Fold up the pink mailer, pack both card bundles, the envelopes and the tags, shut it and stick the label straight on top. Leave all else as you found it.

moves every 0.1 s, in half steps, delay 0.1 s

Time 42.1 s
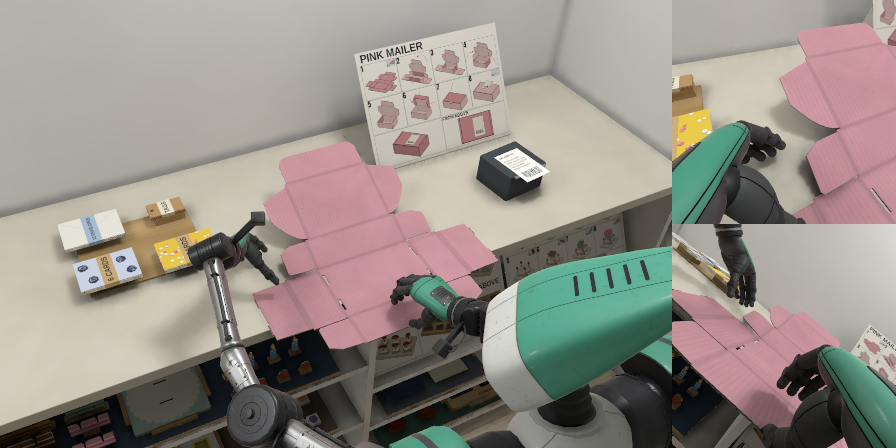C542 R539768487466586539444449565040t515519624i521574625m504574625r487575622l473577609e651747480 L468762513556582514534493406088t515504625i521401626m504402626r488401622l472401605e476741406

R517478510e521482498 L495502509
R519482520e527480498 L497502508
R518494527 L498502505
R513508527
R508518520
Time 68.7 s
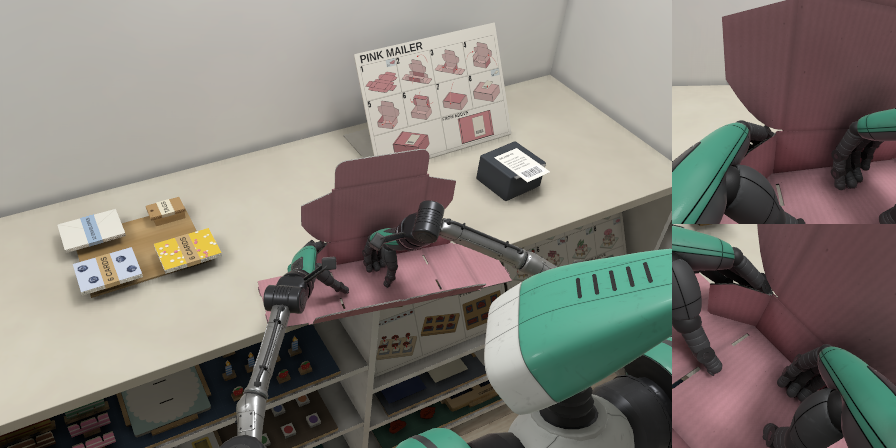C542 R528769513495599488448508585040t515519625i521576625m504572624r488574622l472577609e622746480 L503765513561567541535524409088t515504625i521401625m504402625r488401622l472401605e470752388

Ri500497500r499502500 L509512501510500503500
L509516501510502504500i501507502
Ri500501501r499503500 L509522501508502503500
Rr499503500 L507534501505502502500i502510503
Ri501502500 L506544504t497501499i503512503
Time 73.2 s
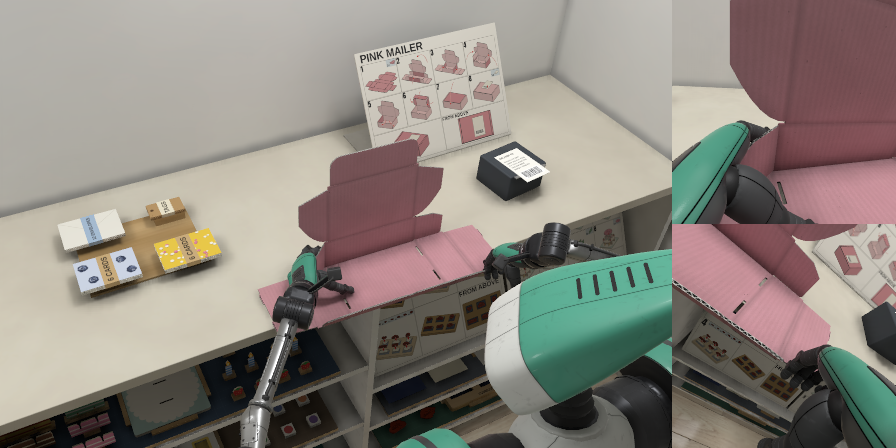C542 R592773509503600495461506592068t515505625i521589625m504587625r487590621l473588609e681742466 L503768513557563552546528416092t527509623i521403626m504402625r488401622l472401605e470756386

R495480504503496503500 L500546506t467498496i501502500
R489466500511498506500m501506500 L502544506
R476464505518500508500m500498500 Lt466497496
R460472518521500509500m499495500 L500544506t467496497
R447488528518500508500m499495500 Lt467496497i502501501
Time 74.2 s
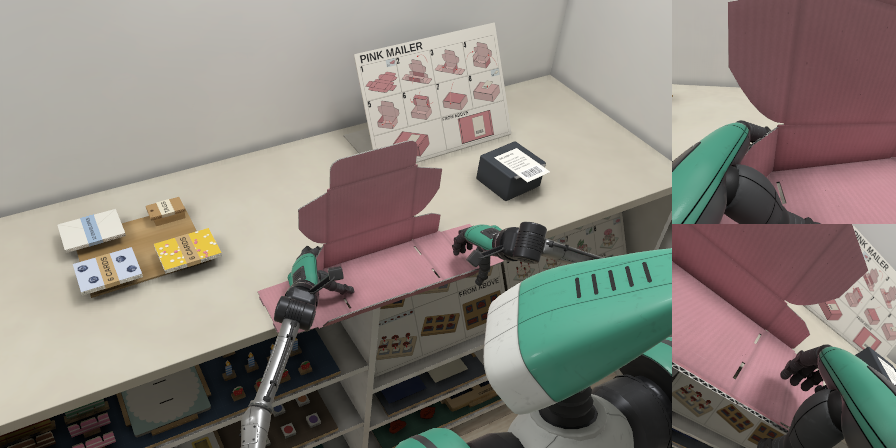C542 R574765517493599515459483590070t515505625i521589625m504590626r487590621l473588609e670745473 L503768513557564552547527416091t526507624i521401625m504402625r488401622l472401605e470756385

R500504504
Lt468495498
hold
R498504505500500500500 Lt468495498i501502501
R499506507 Lt467494497
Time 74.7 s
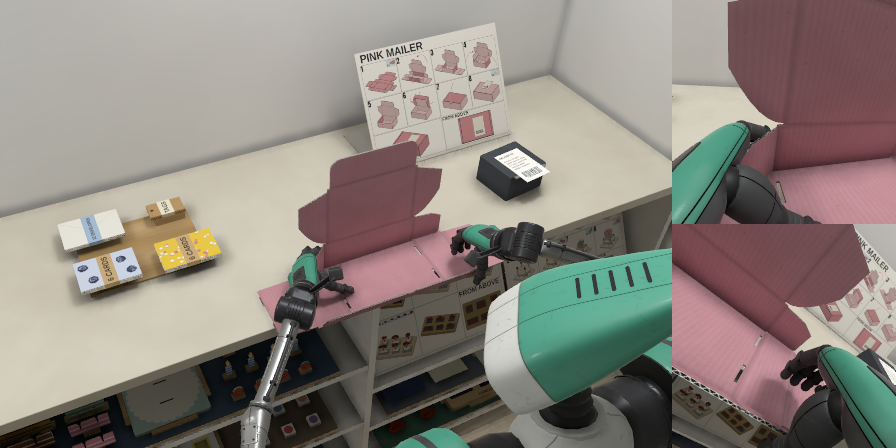C542 R574765517493598516460483590070t515505625i521589625m504590626r487590621l473588609e669746473 L503768513557564552546527416089t526506624i521402625m504402625r488401622l472401605e470756385

hold
Lt466494497
hold
hold
R482502531500498500500 Li501504501
R467498557e463498520
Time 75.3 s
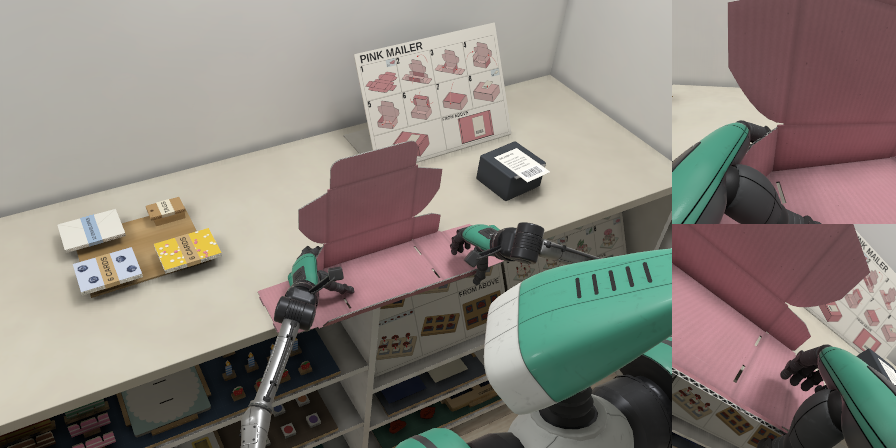C542 R574765517493598516459482590070t515505625i521589625m504590626r487590621l473588609e669746473 L503768513557564552547528416090t526506624i521401625m504402625r488401622l472401605e470756385

R456496568e447496524
R451494561e443496523
R441494535
R435496509
R432500487t501501500
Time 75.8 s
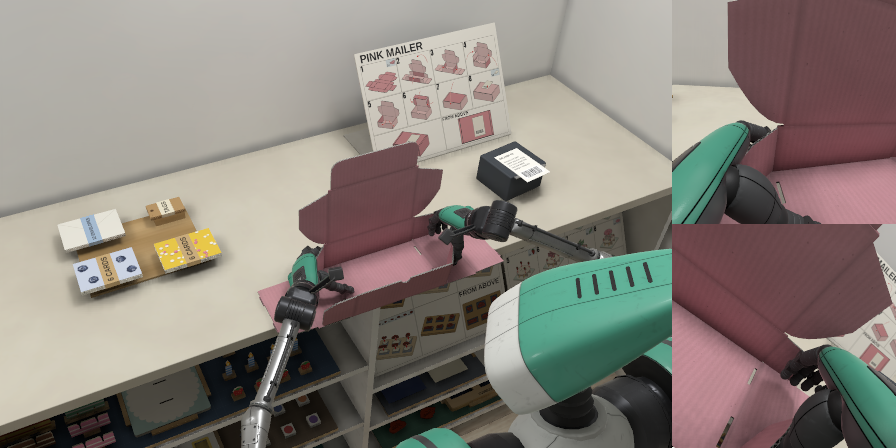C542 R561763529493598516459483589071t514504625i521589625m504590626r487590621l473588609e656745479 L503768513557564552547528416089t526506624i521402625m504402625r488401622l472401605e470756385

R433504473
R444504463
R461502462t502500500 Lt467493497
R489502489
R518506523
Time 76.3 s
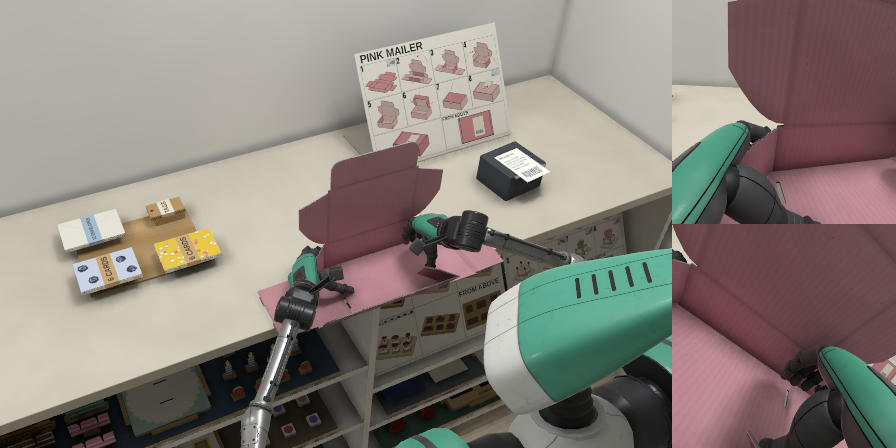C542 R548762521493598516459482589070t515505624i521589625m504590626r487590621l473588609e643746481 L503768513557564552547528416089t526506624i521402625m504402625r488401622l472401605e470756385

R552510548496500500500e543492495
R575510558493500499500 Li501502500
R588508563492500497500t500499500
R590510563492500497500t499499500
R577512568494500496500 Lt467493497
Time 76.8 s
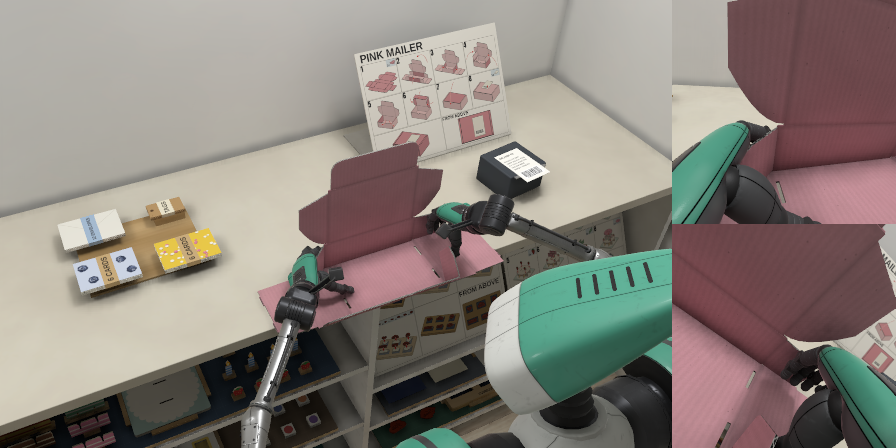C542 R565763533494599512458486590070t516505625i521589625m504590626r488590621l473588609e654745479 L503768513557564552547528416089t526506624i521402625m504402625r488401622l472401605e470756385

R553512571495500498500t499500500
R509512565
R473512550e462494513 Li501502501
R454510514
R452508478
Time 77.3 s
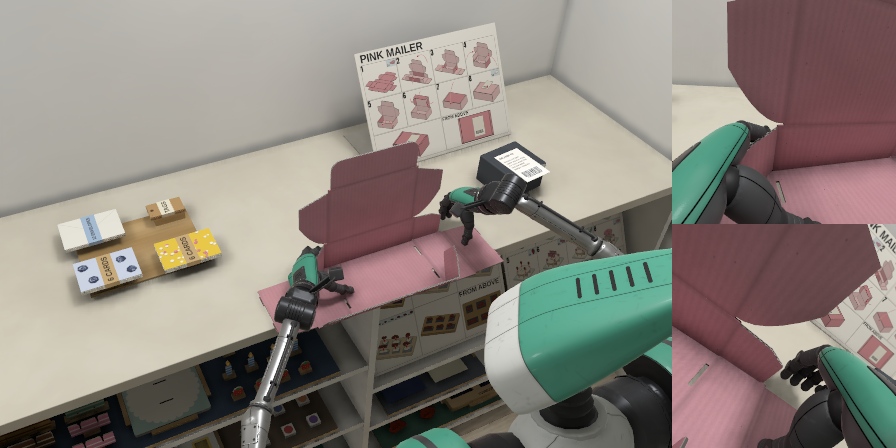C542 R570765547495599509458490590070t515504625i521589625m504590626r488590621l473589609e655744479 L503768513557564552546527416090t526506624i521401625m504402625r488401622l472401605e470756385

R471508449
R488510440 Lt467492498
R483510442
R459508448
R440508460i501499500
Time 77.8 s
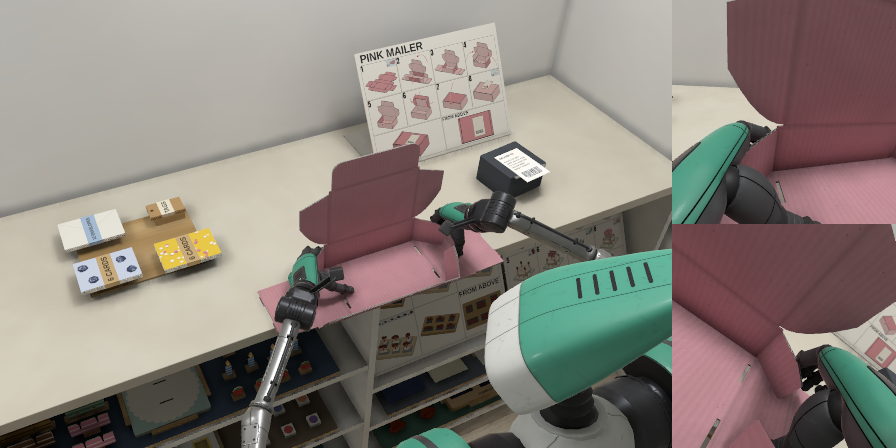C542 R564765533495599510459489590071t515504625i520590625m504590626r488590621l473589609e654746479 L503768513557564552546528416089t525506624i521402625m504402625r488401622l472401605e470756385

R430506470e446496511
R425506481i501499500 Li502503501
R431506489 Lt467492497
Rt501500500i501500500
R498504505i500501500
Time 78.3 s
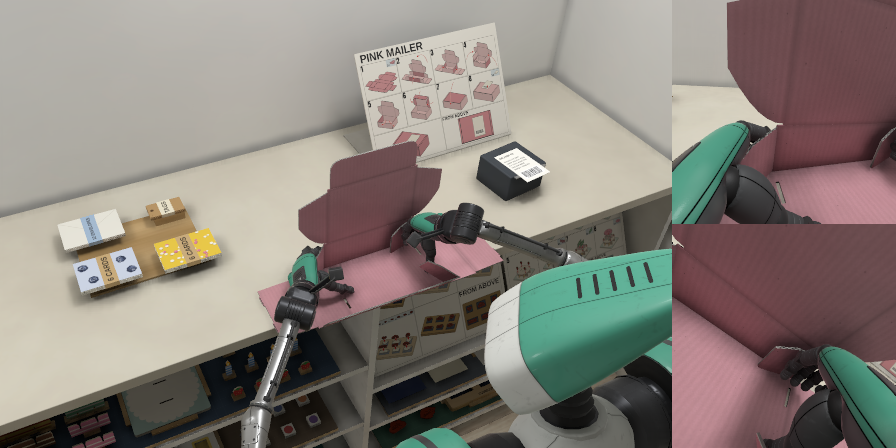C542 R548766525495599510459489590069t514504625i521588625m503589626r488590621l473589609e641746481 L503768513557564552547528416090t526506624i521400625m504402625r488401622l472401605e470756385

R548502517503500501500 Li501505501
R583502524505500502500
R601502526508500503500 Li501505501
R604500522514500507500e612496467
R605500509522500511500e627490450 Lt467491498
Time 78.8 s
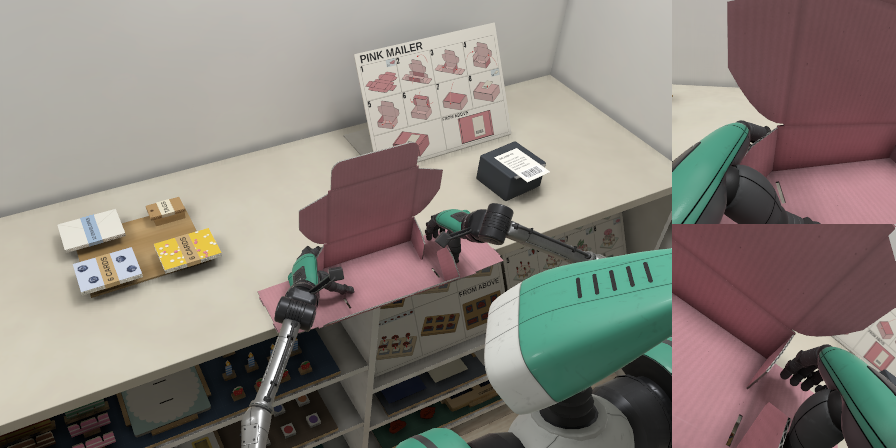C542 R565765529493599516459483590070t515505625i521589625m504590626r488590621l473589609e654747479 L503768513557564552547528416090t526506624i521402625m504402625r488401622l472401605e470756385

R605500494529500514500
R604500486535500516500 Li500504501
R597502484532500515500
R559504491518498508500
R519504499 Li501504501
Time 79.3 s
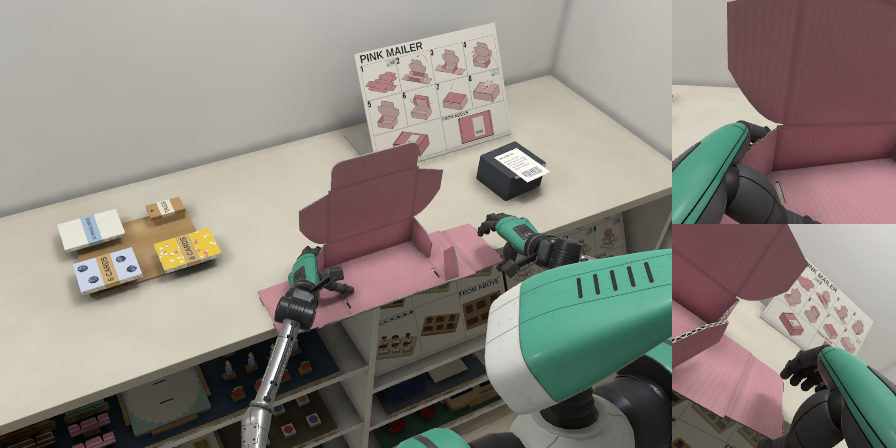C542 R591763527481589542463453580070t515504625i521589625m504590626r488590621l473589609e688741460 L503768513557564552547528416089t525506624i521402625m504402625r488401622l472401605e470756385

hold
hold
hold
R521520504514502507500 L499546509502498510500
R543536500529502514500 L499548509499498509500
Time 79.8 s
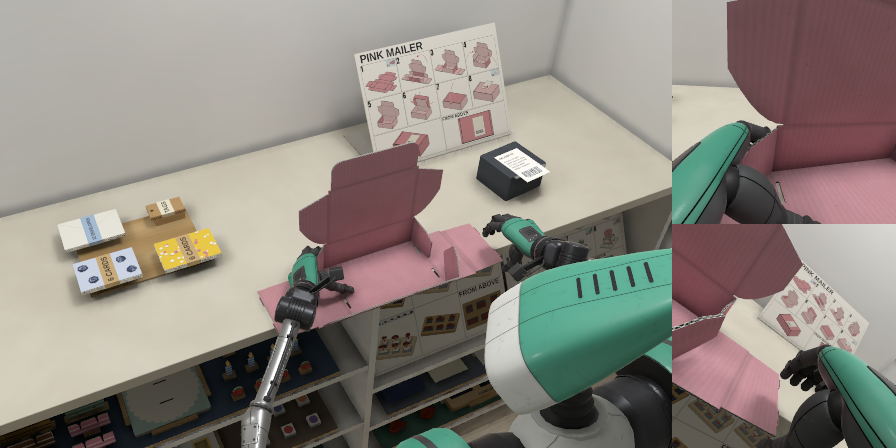C542 R592763527480588544463452579070t515504625i521589625m504590626r488590621l473589609e691739457 L503768513557564552547527416089t525506624i521402625m504402625r488401622l472401605e470756385

R553544493535500516500 L499548509499498509500
R549546493535498516500 L499548509499498509500
R542554496535498516500 L499550509499498509500i501505501
R534562499533498517500 L497550510499500509500
R522574502532498515500
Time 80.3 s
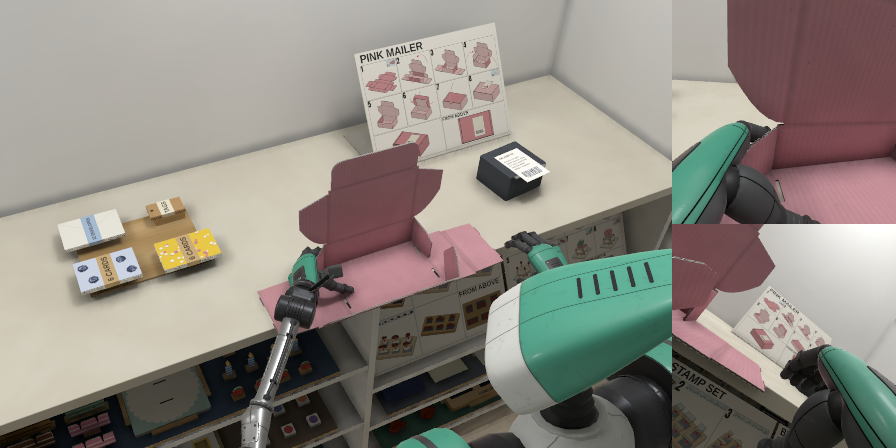C542 R605773525468565569472424559070t515504624i521589625m504590626r488590621l473589609e699731446 L503768513558564551547524415088t525505625i522402625m504402625r488401622l472401605e470756386

R508580503529500514500 L499548509t467493497
R481564497522500511500
R458536491511500506500 Li500504501
R451502492505500502500
R455474495
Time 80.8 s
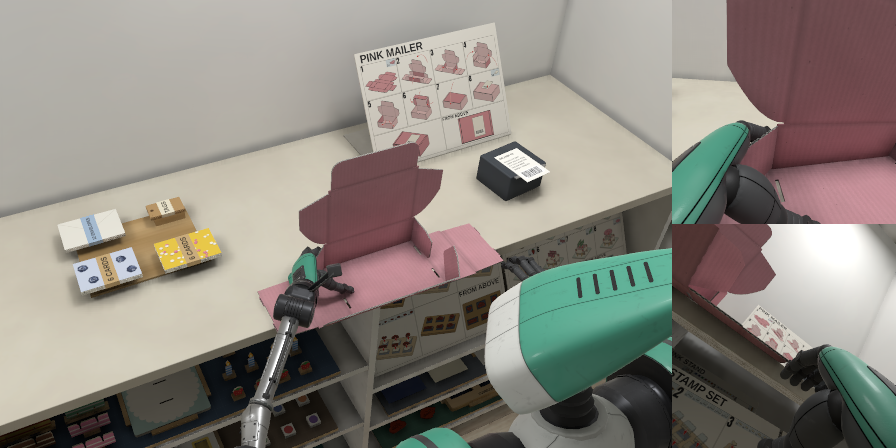C542 R601786524462547580480412543070t515504624i521589625m504590626r488590621l473589609e695745450 L503768513558564550547524415088t525505624i522402626m504402625r488401622l472401605e470756386

R465448499
R470434501497500499500 Li499503500
R462426496491500499500 L499548509t468493496
R452424489487500501500i501503500m503497500e495484515 Lt468494496
R446428483481502501500 Li501503501
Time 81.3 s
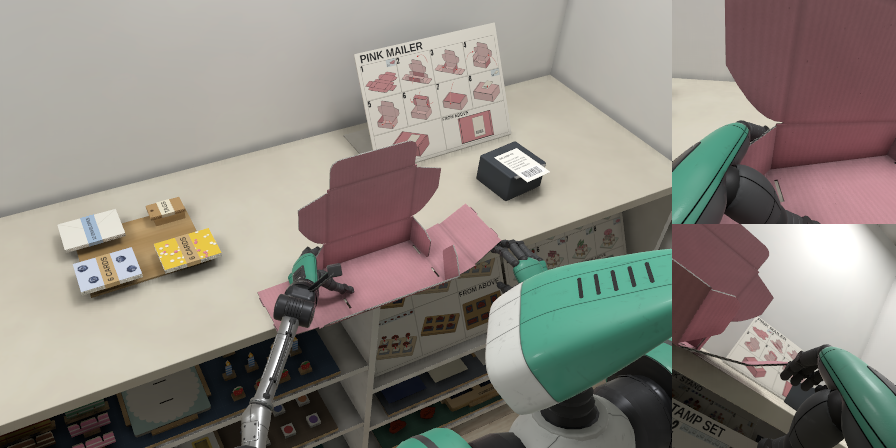C542 R593770522462549579482413545069t515504624i520588625m504590626r488590621l473589609e694745451 L503768513558564550547524415088t524505624i520402625m504402625r488401622l472401605e470756386

R442438478477504501500m500499500
R435452473470504501500i501502500m499500500
R433466467468504500500i501502500
R434480466467500498500i501502500
R440488468471496497500e442520543 Li502505502
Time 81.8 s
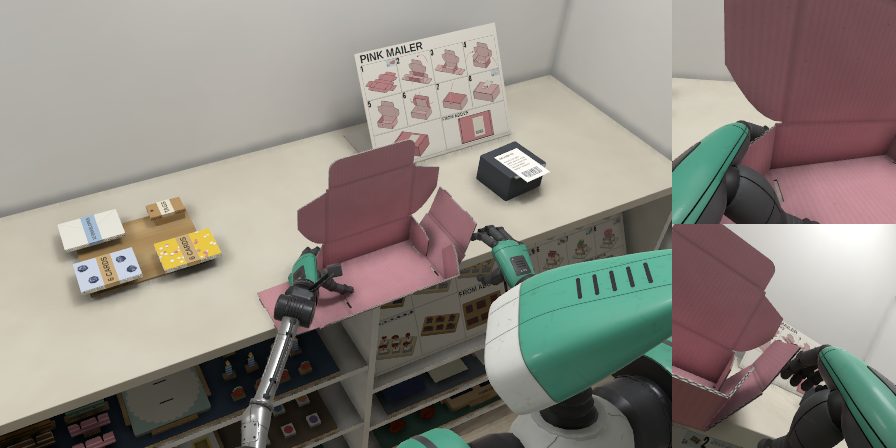C542 R577756513464565567485425565070t515504624i521590626m504589625r488590621l473589609e686748460 L503768513558564550547524415089t524505624i520401625m504402625r488401622l472401605e470756386

R446492474479498496500e439518540 Lt467494498
R451494481489504494500e432522539
R455496495502506488500i501499500
R455496512512504487500i501498500 Li501506501
R456500531514494488500
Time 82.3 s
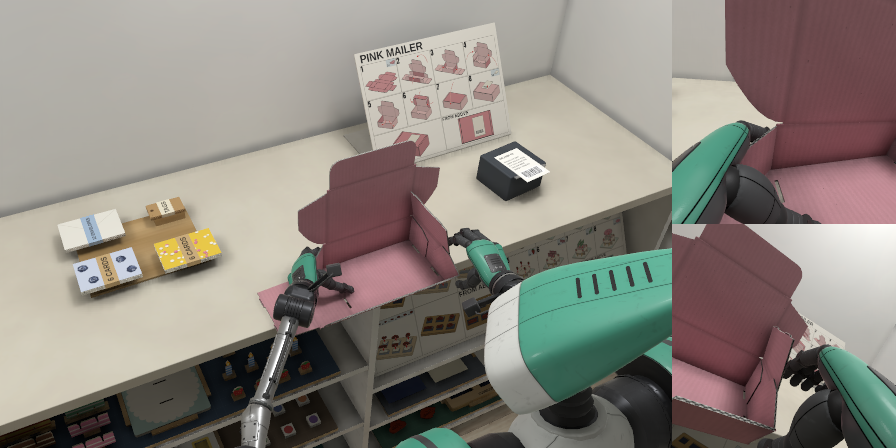C542 R565754507469573561483433572070t515504624i520590625m504589625r488590621l473589609e669754470 L503769513558564550547523415089t525505625i521401626m504402625r488401622l472401605e470756386

R460506540513486488500i502499500
R474508532507488491500 Lt467494496
R487508516
Rt500502500i502499500
Lt467494497
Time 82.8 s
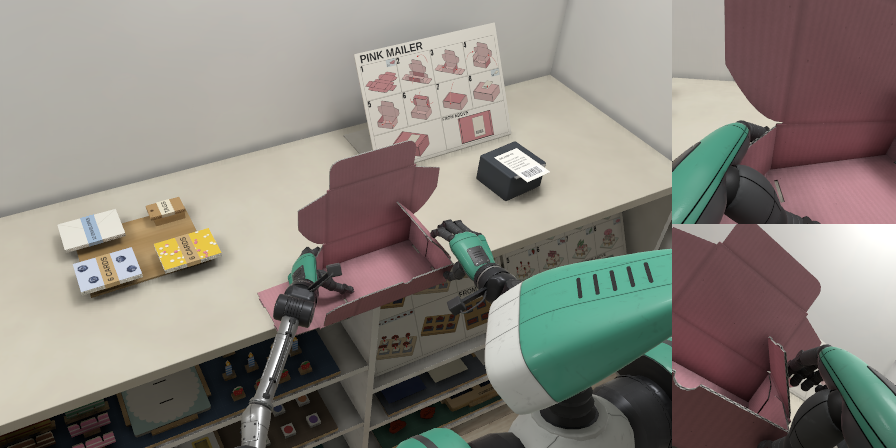C542 R559753512470571564474429566072t515503624i521590625m504589625r488590621l473589609e664755473 L503769513558564550547523415089t525506624i521402626m504402625r488401622l472401605e470756386

Rt501503500
R493508509496498495500 Lt467494497
R483510518488496486500
R474514526479496476500
R470516523479500470500e446478526
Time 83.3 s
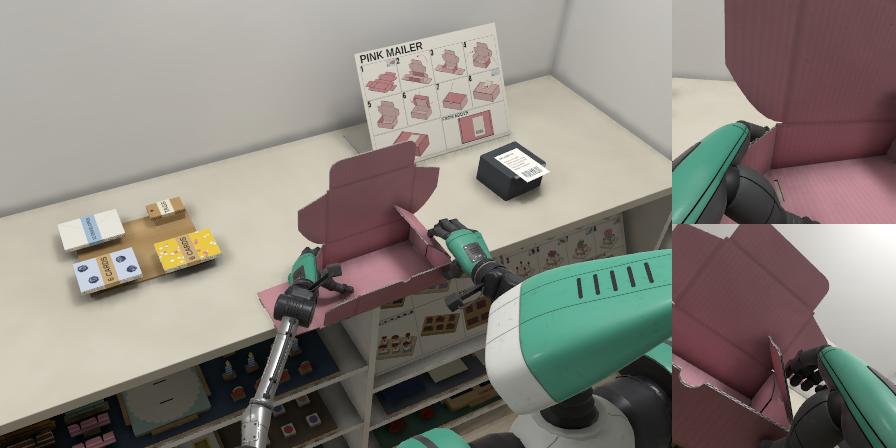C542 R558754513474576560469434569071t514503624i521590625m504589625r488590621l473589609e662754474 L503769513558564550547523415089t525505624i521402625m504402625r488401622l472401605e470756386

R469516515482504466500t502503501i502498501
R471518509486506465500t502504501 Lt467495497
R473518507489506463500t503506501
R479518506490502461500t503504501i500498501
R481520508492500460500t502506501i499497500m500499500r500495500l500497500
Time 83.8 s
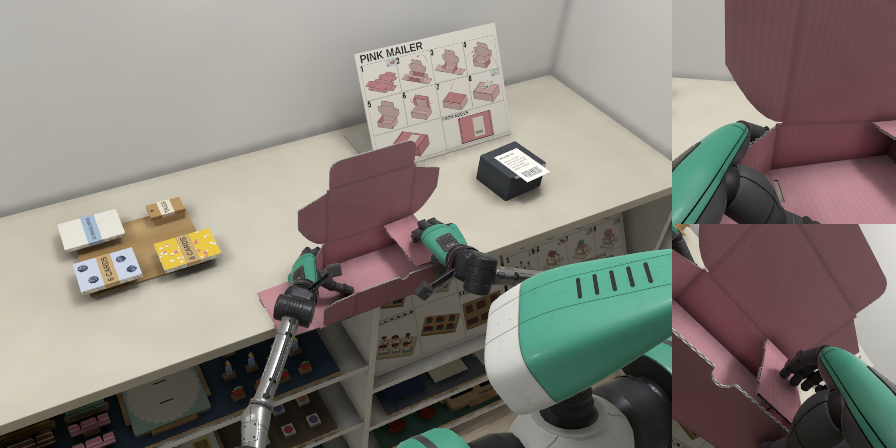C542 R552757514502587550454456577073t514502624i522590626m504589625r488590621l473589609e646749480 L503769513558564550547523415089t525506624i521402626m504402625r488401622l472401605e470756386

R484522509493500462500t501509501i499496500m500498500r500494500l500497500
R486524508493498462500t501508500l500498500 Li500504500
R491526510496496463500l499502499
R496530510496494463500t502506500l499503498e473482502
R498532512496492463500t502508500i500497500m501497500r500498500l499502498e477482503
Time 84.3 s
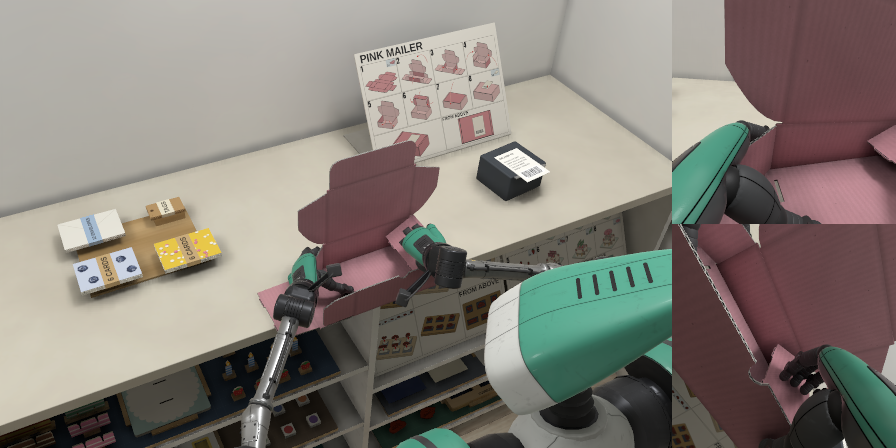C542 R550760514530583547441478578067t514505624i521586626m503588625r488584621l474583611e633745482 L503769513558564550547523415087t525505624i521403625m504402625r488401622l472401605e470756386

R504532516492490464500t501507500l499501498 L499546509503498512500
R512536519486488467500t500504500i500499500 Lt467496496i501502501
R521534520482486471500t500508500i500499500m500497500
R529528518483482479500t500513500i500497500m500497500 Lt467497496
R535520516485478489500t500516499i500493499m500495499r500498501l500499500 L499546507
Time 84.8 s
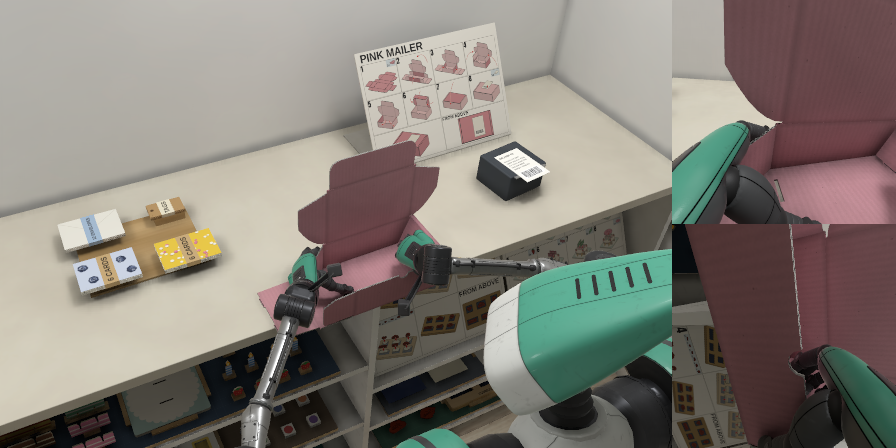C542 R552765515548575545429504570062t516508625i521584626m504585625r488583621l473584609e630741482 L503769513558564550547523415088t525505624i521402625m504402625r488401622l472401605e470756386

R534516514486474497500t499516498i500492499m500494499r500494501l500497500
R531516513488472503500t498517498i500492499m500493500r500490501l500494500 Lt466497497
R530516516490470506500t497516497i500492499m500493500r500487500l500493500
R526512517490470506500t497516497i499493499m500492499r500485500l500494500
R523510519488470507500t497516497i499493499m500491499r500486500l500495500 Lt466498496i501504502
